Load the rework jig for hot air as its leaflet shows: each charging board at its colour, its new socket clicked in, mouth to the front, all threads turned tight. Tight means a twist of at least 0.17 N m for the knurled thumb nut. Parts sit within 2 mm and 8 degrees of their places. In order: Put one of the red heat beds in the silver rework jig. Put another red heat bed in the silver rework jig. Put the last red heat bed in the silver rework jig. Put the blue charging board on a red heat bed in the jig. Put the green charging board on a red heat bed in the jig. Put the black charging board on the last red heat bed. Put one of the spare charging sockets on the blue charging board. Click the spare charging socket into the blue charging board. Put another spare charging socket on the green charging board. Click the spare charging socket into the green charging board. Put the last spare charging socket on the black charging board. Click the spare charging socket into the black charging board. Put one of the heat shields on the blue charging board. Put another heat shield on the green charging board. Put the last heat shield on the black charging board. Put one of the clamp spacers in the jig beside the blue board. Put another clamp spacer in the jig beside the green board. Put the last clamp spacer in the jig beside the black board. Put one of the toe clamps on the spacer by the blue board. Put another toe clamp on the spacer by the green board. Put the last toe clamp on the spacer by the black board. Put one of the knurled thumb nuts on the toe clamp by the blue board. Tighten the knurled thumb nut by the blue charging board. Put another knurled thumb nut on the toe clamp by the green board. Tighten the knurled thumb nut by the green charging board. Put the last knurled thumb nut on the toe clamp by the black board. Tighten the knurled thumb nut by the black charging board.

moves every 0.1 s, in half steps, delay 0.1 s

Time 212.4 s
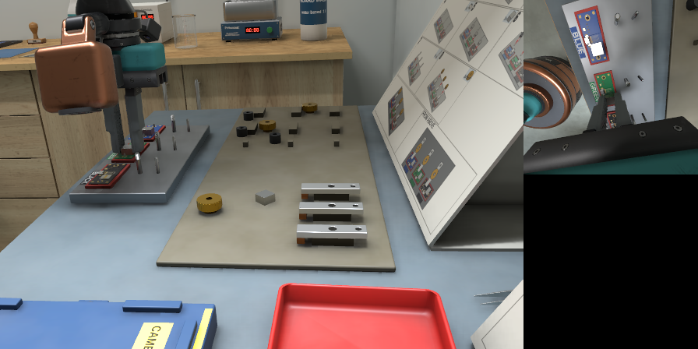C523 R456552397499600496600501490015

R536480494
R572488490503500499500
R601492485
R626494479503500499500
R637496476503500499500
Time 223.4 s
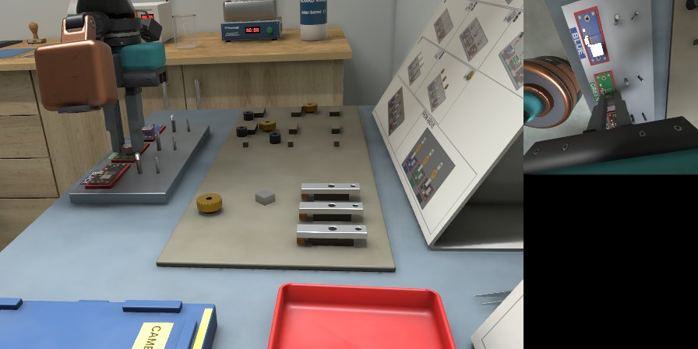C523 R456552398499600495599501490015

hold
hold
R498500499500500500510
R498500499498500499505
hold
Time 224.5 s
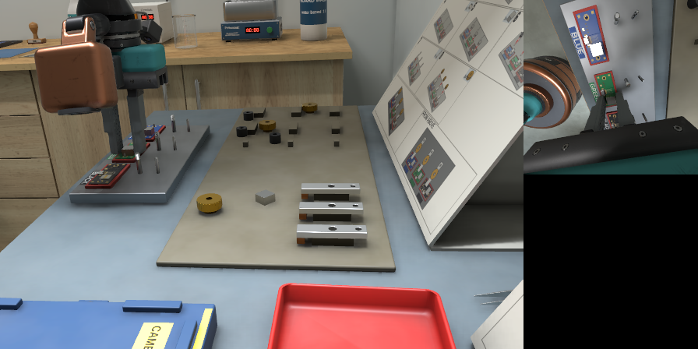C523 R456552397499600495599500490020

hold
hold
hold
hold
hold
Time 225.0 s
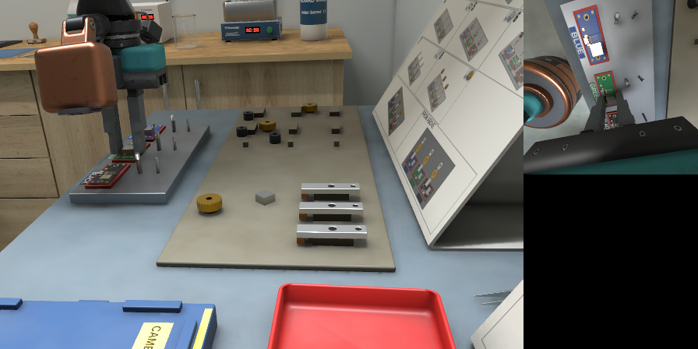C523 R455552397499600495599501490020

hold
hold
hold
hold
hold
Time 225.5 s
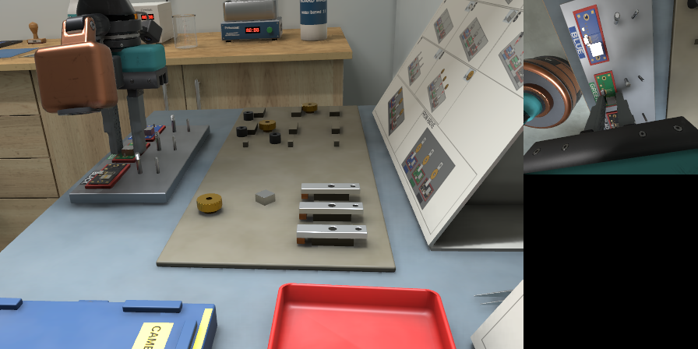C523 R455552397499600495599501490020

hold
hold
hold
hold
hold
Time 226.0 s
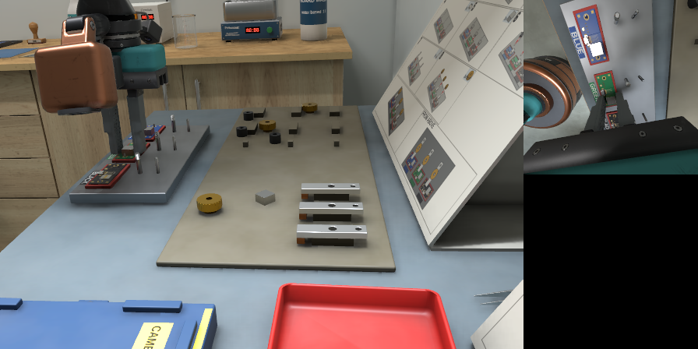C523 R455552397499600495599501490020

hold
hold
hold
hold
hold
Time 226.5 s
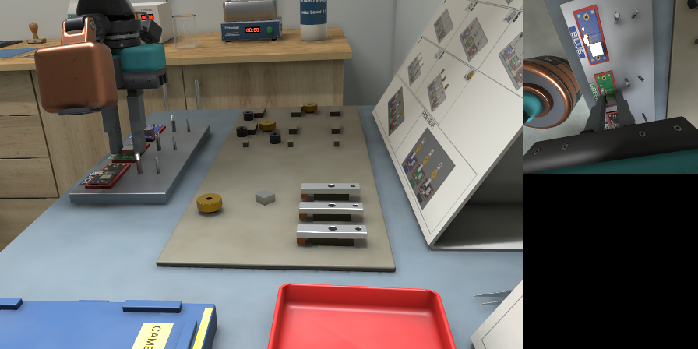C523 R455552397499600495599501490020

hold
hold
R499498502
R499490502
R500478500
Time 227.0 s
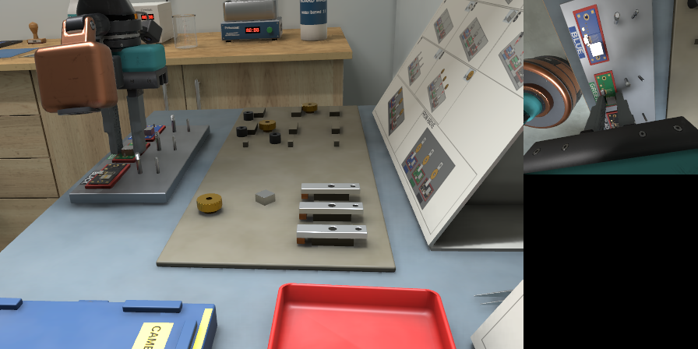C523 R456552397499600495599501490020

R507462493500494500500
R519452481500488500500
R545460462502476501500
R571474445504464500503
R594488427504452500500
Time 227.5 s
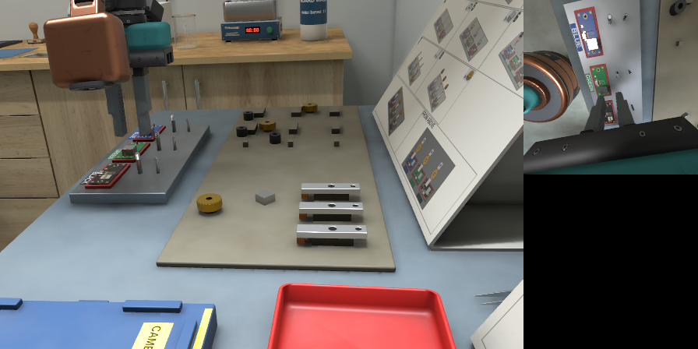C523 R460545394499600495600501498020

R608496416504444500500
R612496409504440500500
R615498409504440500500
R612504409503442499500
R606512415503444499500
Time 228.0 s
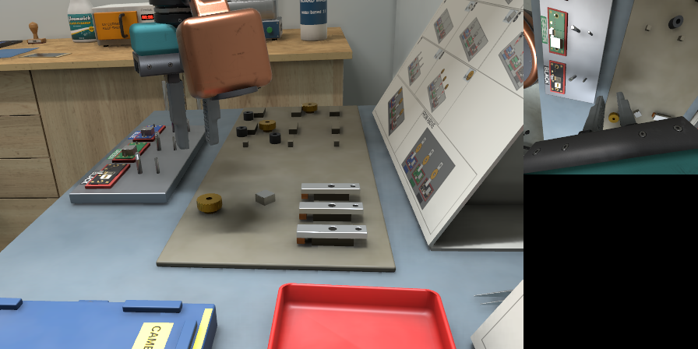C523 R483544376499600499592501539023

R587526431501454498500
R564534450502466497500
R536532473501482498500
R515522488501492498500
hold
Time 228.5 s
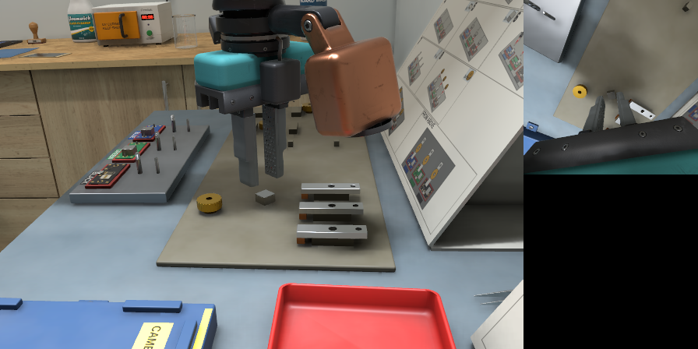C523 R499550364499600500578500563023

R499504502
hold
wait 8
R496500502
R496504502
R496510502
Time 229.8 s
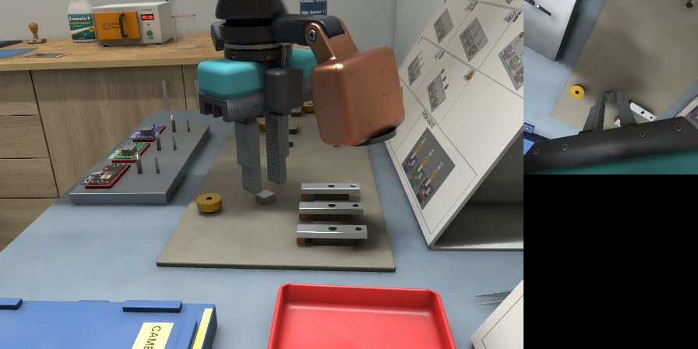C523 R499552364500600500578500563023

R499514502
R499516502
R499512502
hold
R497500501
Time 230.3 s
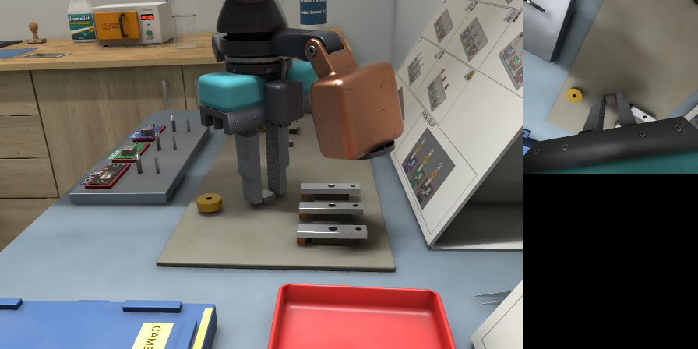C523 R499555364500600500578500563023

hold
R497496501500498500497
hold
R499496502500500500497
R499498502498500499496
hold
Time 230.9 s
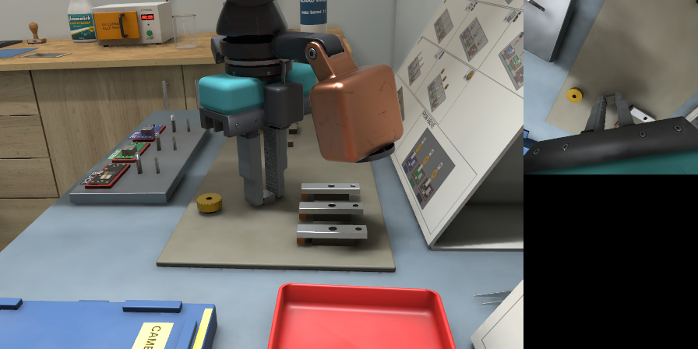C523 R499555364500600500577500563019

R497498501500500500497
hold
R497496501500500500497
hold
hold
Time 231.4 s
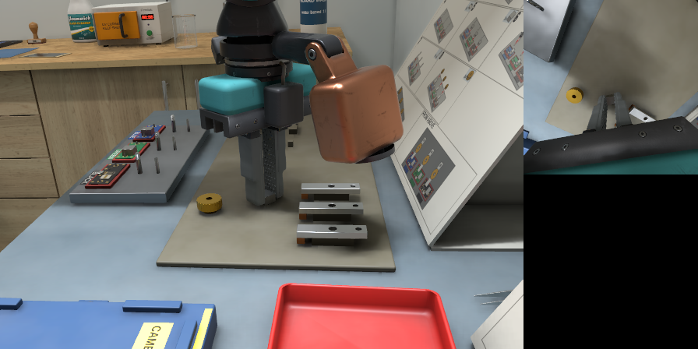C523 R499555364500600500577500563015

hold
hold
R497488501500502500506
R489476503500504500500
R469460509500516500500
R445450518500528500500
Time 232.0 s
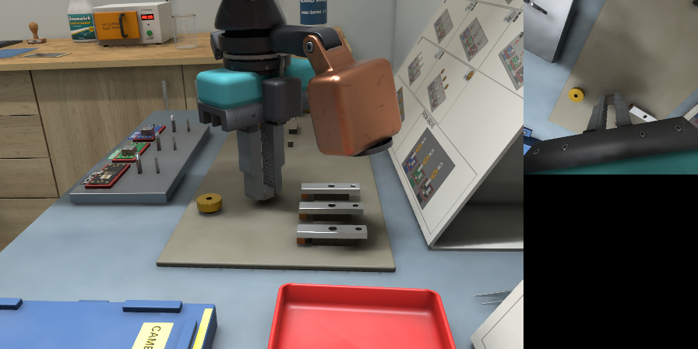C523 R498553364500600500578500562015

R412456528500544500500
R385468538500554500500
R366484542500562500500
R361492543500566500500
R363496543499566502500
